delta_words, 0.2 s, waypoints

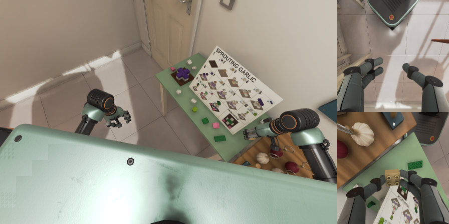R 404 626 173, -5 100 6, -100 -5 -1, 25, tips 0 -22 145, 12 21 146, -12 21 146. L -254 663 257, 0 100 0, -86 0 -52, 42, tips 0 30 146, 12 -29 147, -12 -28 146. Base. Camera 1501, 0 90 43, 100 0 0

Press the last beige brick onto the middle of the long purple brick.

R left 16 up 2 near 3 tipnear 1 ccw 4 close 15t500525489i500479492m500479492 L right 0 tipaway 0t500499500i500500500m500500500 B500500500
